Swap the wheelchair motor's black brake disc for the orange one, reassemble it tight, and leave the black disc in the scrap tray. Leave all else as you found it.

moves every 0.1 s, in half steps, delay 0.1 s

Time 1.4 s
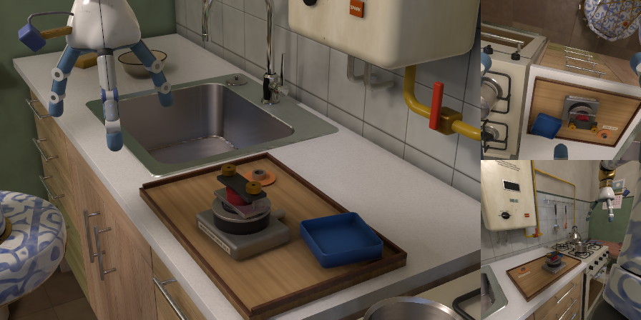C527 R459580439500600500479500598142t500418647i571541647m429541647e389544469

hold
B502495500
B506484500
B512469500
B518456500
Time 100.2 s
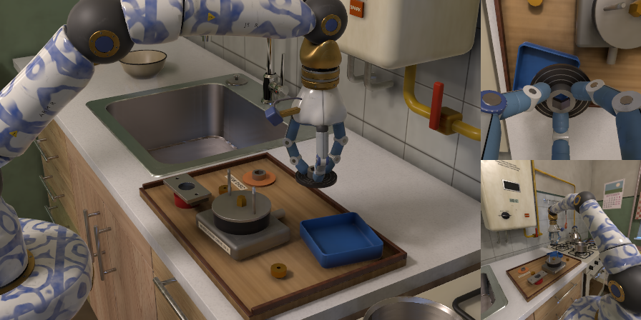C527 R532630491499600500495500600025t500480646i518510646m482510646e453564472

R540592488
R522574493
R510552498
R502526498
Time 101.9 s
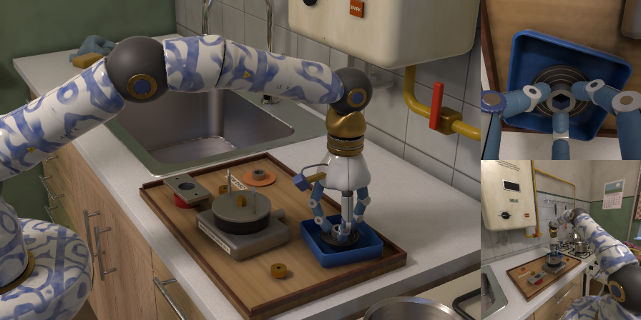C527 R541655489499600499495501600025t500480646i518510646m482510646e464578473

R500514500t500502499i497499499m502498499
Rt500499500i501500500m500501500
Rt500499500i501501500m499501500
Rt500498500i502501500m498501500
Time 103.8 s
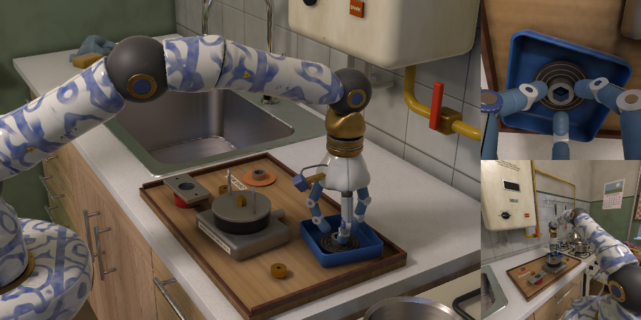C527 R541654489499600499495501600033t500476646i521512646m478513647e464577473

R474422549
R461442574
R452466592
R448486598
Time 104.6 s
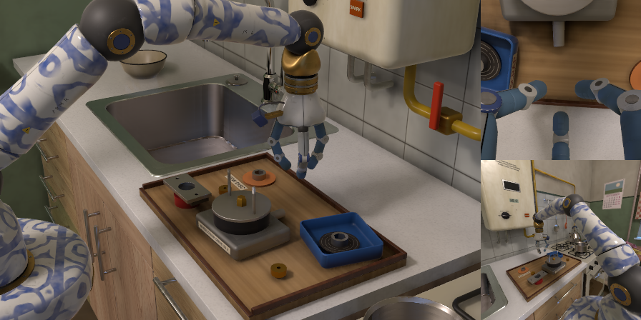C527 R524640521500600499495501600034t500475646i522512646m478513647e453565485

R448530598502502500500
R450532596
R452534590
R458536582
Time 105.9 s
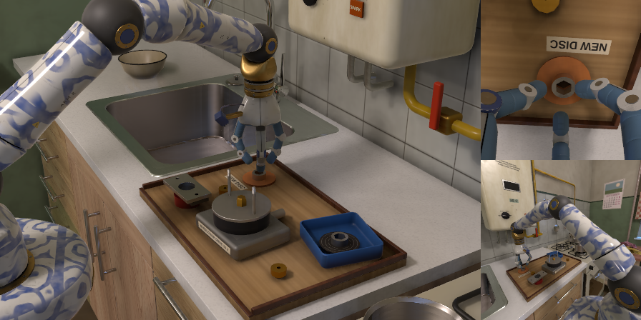C527 R508654553500600500496500600034t500475646i522513646m478513647e450568501

R498522502
R500522500
R500518500
R500510500
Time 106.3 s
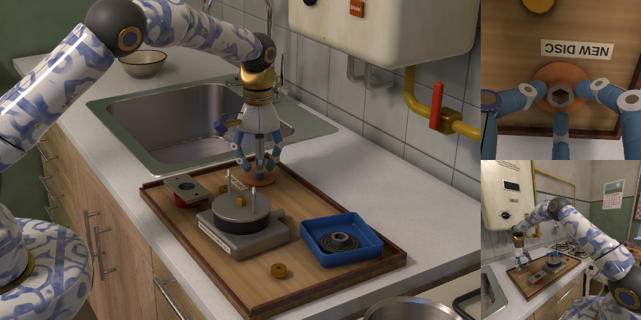C527 R507659553500600500496500600034t500475646i522513646m478513647e451569502

hold
hold
Rt500502501i498499501m503498500
Rt500507501i494496501m508495500
Rt500512500i490494500m511494499
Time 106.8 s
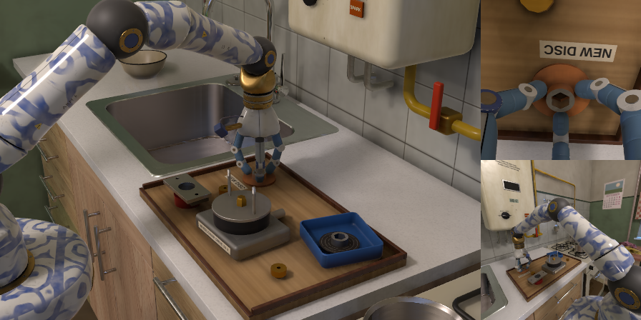C527 R507660553500600500496500600034t500475646i522512646m478513647e451570502

Rt500503499i497498499m504498499
Rt500504497i494497496m507496496
Rt500505496i491495494m509494494
Ri492496496m507495496
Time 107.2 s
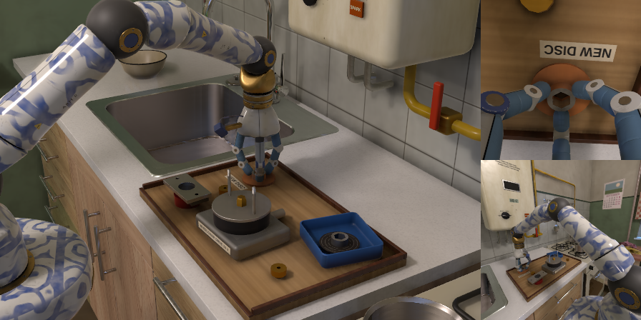C527 R507660553500600500496500600026t500479647i519511647m482511647e451570502

Rm507495496
Ri493497497
hold
hold
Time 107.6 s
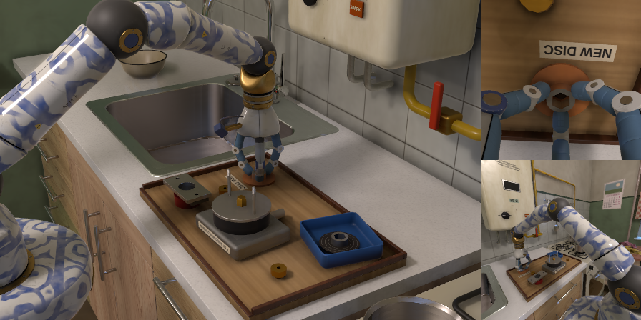C527 R507660553500600500496500600026t500479646i518510646m482510647e451570502

R498484498
R498466498
R498448490
R497434478
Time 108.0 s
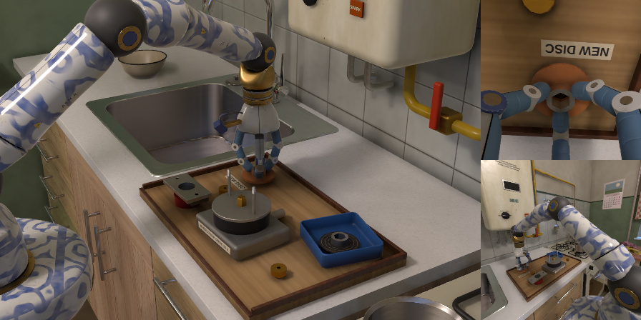C527 R507657553500600500496500600026t500479646i518510646m482510646e450568501

R494424456t500507497i492496496m509494496
R489424434t500508497i491495496m510493495
R486430417i490495496
R484438409
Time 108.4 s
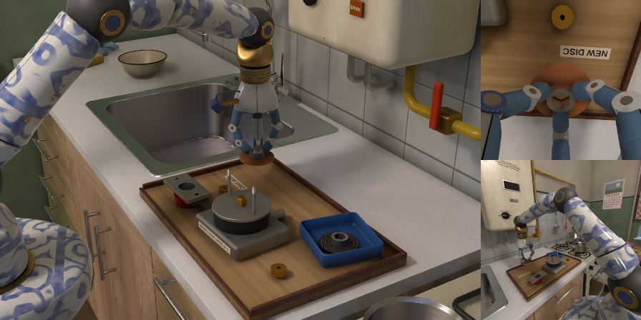C527 R506642545500600500496500600025t500479646i518510646m482510646e445560495

R484446403
R481454399498498500500
R481462399
R483468399
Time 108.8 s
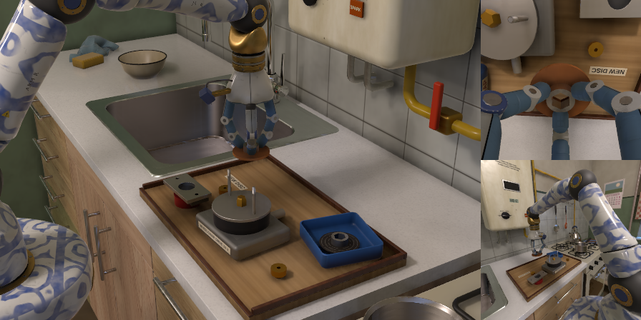C527 R503631525501600500495500600025t500479646i518510646m482510646e435550483

R484478401
R484490407
R489506436
R497518468
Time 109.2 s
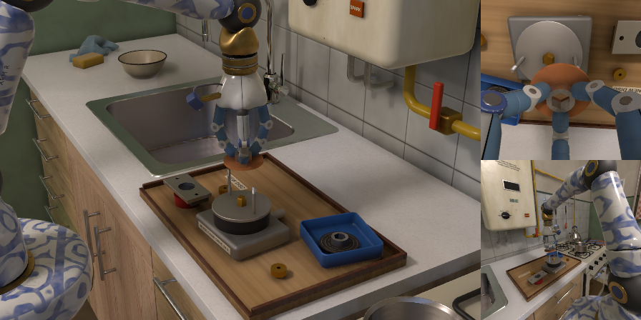C527 R499627505501600500495500600025t500479646i518510646m482510646e425544476

R500518490
hold
hold
R500498500
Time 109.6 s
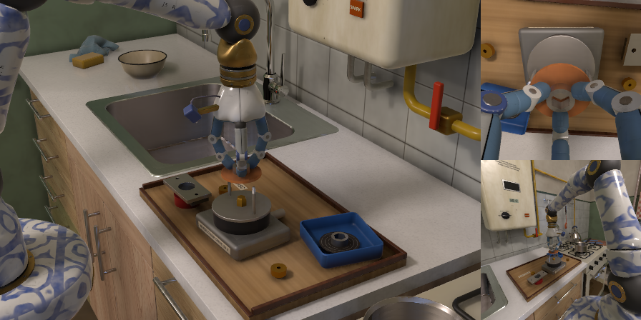C527 R498629500501600500495500600025t500479646i518510646m482510646e425544475

R500502500
R498514498
R498530498500502500500
R498540498i491494496m511494495
R500544500
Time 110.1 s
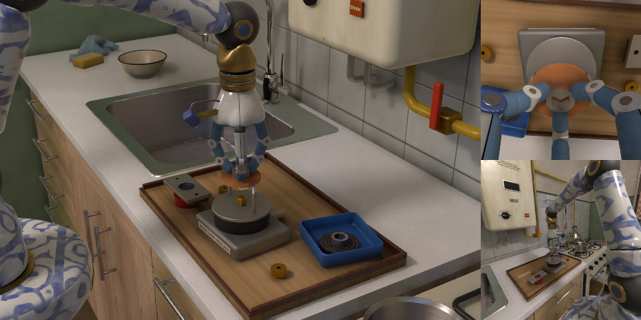C527 R498633500501600499496501600025t500479646i518510646m482510646e425544475

R500540500
R500536500
R500520500
hold
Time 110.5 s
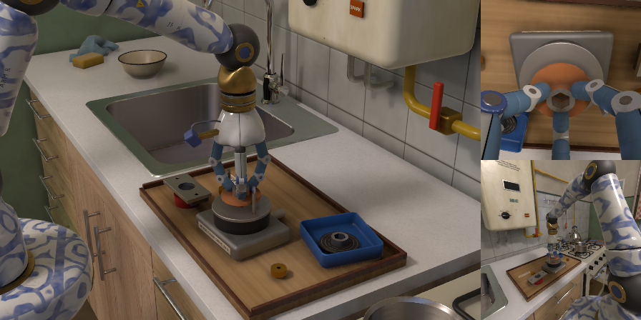C527 R498640500500600499496501600025t500479646i518510646m482510646e428546475

hold
R500506500
R500512500
R500514500
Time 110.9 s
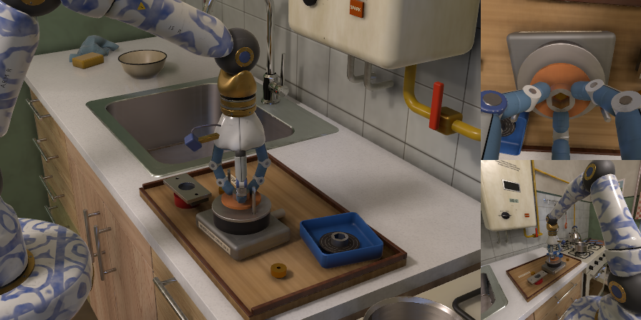C527 R498643500501600500496501600025t500479646i518510646m482510646e429546475

R500510500t500506497i493496496m507495496
Rt500502499i497499499m503498499
Rt500499500i501500500m499500500
Rt500499500i501501500m499501500
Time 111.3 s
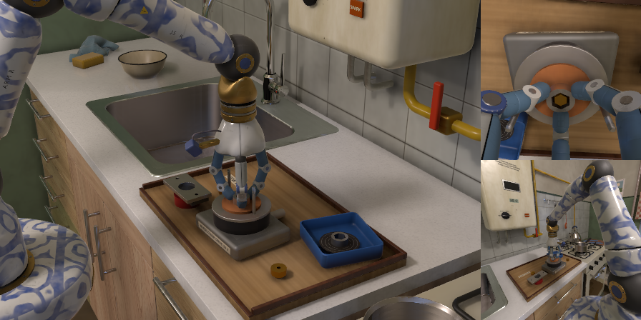C527 R498645500501600500496501600027t500478646i519510646m481511647e430546475

Rt500498500i502501500m498501500
Rt500498500i502501500m498501500
Rt500498500i502501500m498501500
Ri502501500
Rt500499500i501501500m499501500
hold
hold
R500498500
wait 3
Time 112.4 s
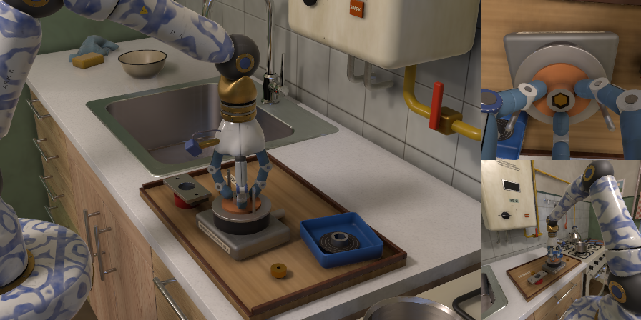C527 R498645500501600499496501600034t500475647i522512647m478513647e430546475

R500484500t500494500i505503500m495503500
R498468500t500489500i510506500m490505500
R496448502t500484500i514508500m486508500
R490442510500504500500t500483500i515509500m484509500
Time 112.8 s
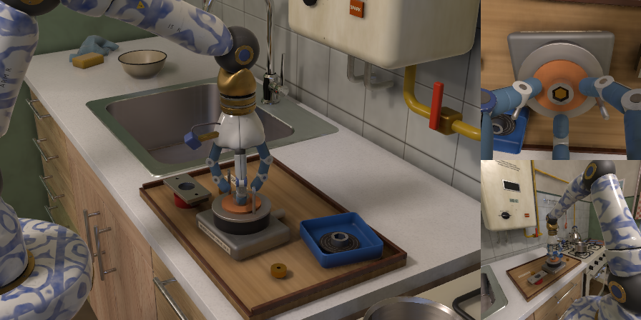C527 R498640500501600499496501600049t500467647i528516647m472516647e428546475

R474468537500524500500t500485500i514508500m486508500
R455502564500546502500
R445524574500560502500t500495500
R443530575500568502500
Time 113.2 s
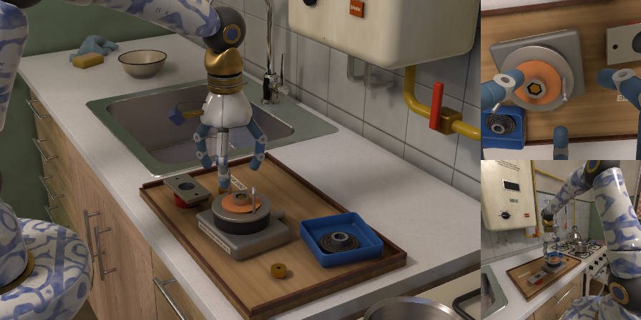C527 R491636509500600499518501598083t500450647i543524647m457524647e423543477

R443532575500572502500i501501500m499501500
R445534574498574502500
R449534568498572502500
R455534558500568502500
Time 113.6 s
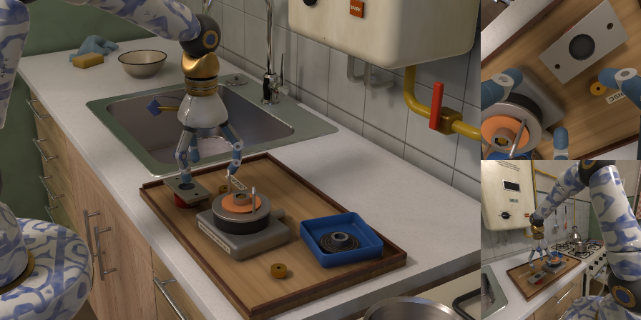C527 R480643525499600498564503577085t500449647i544525647m456525647e422543483

R470530539500548502500
R485524521500526502500
R494514508
hold
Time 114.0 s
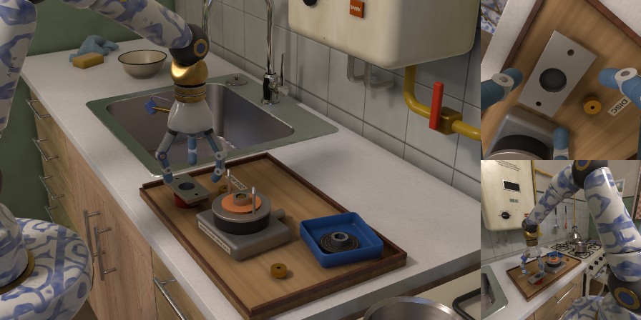C527 R474649532497600498584504554085t500449647i544525647m456525647e423545488

hold
hold
R500508500
R498516500500502500500
R498524500
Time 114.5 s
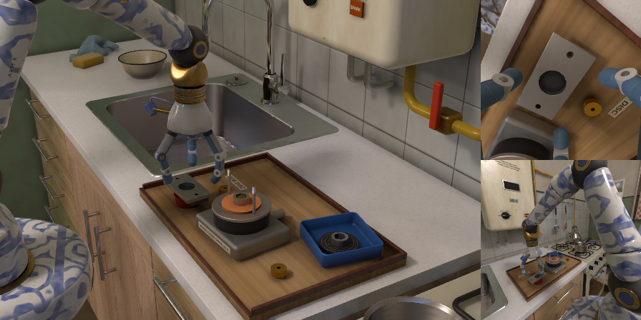C527 R474649532497600498584504554085t500449647i544525647m456525647e423545488

R498524500
R500522500
R500518500
hold
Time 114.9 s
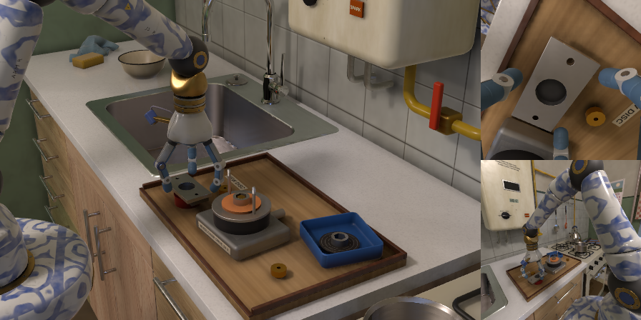C527 R474654532497600498585504553085t500449647i544525647m456525647e425546489

R500504500
hold
Rt500506500i495497500m505497500
Rt500511500i490495500m509494500
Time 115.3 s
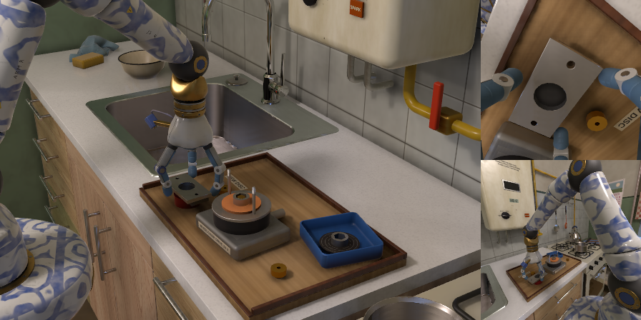C527 R474656532497600498585504553085t500449647i544525647m456525647e426546490

Rt500512500i490494500m510494500
Rt500502499i497498499m503498499
Rt500510498i489493497m512492497
Rt500519495i479487493m521486493
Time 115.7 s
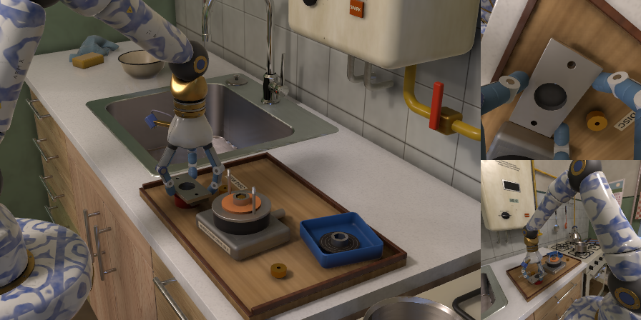C527 R474656532497600498585504553071t500455647i536522647m463522647e426546490

Rt500523494i476484491m524484491
Rt500524493i483485493m517485493
Rt500528493i482484492m518484492
Rt500528492i485484493m515484493
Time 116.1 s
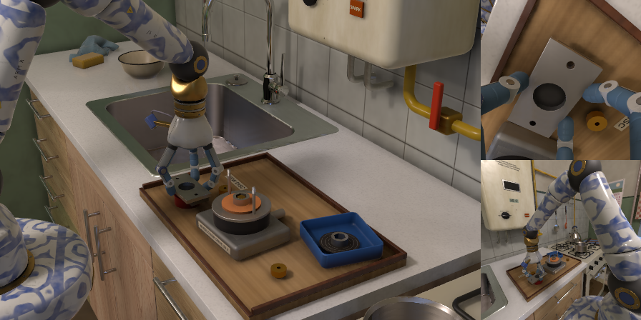C527 R474656532497600498585504553053t500456646i523520643m477520644e426546490

Rm515484493
Rt500525493i492486495m508486495
Rt500521495i497488498m503488498
R500490500t500517497i502490500m498490500
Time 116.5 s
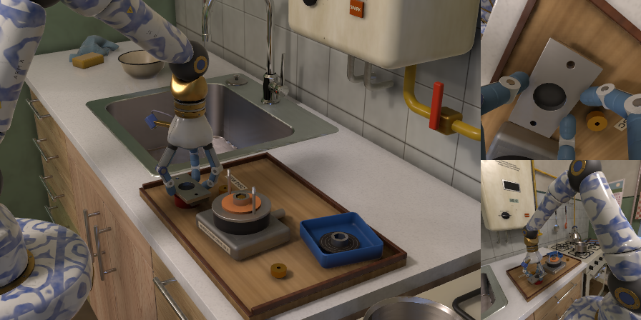C527 R474656532497600498585504553049t500456647i519520643m481520643e426546490

R500474500t500515497i504491500m496491500
R504452496t500514498i504491500m496491500
R508426490500498500500t500514498i505492500m495492500
R519412479i504492500m496492500
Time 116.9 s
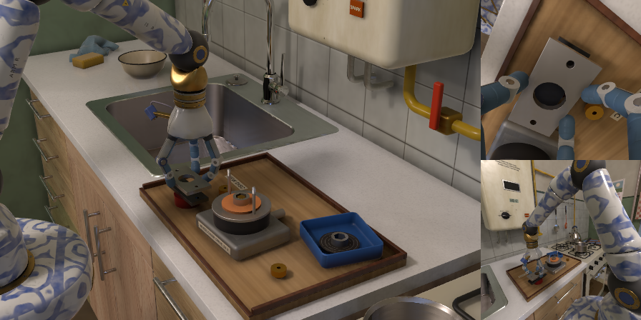C527 R474649532497600498584504553052t500456647i521520644m479520644e424545488

R532410465t500516497i502491499m498491499
R546420450t500517496i500491498m500490498
R555434437500498502500t500518496i499490498m501490498
R563450429i499490498m501489498
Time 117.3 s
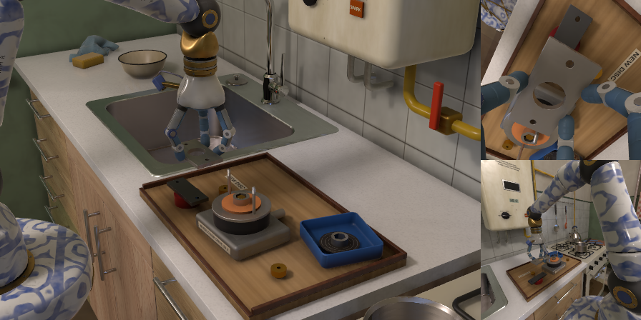C527 R481632524497600498584504554052t500455647i521519644m479520644e419543484

R569468423498498500500t500520496i498489498m502489498
R569488423
R565504427498498500500m502488498
R550518446t500519496
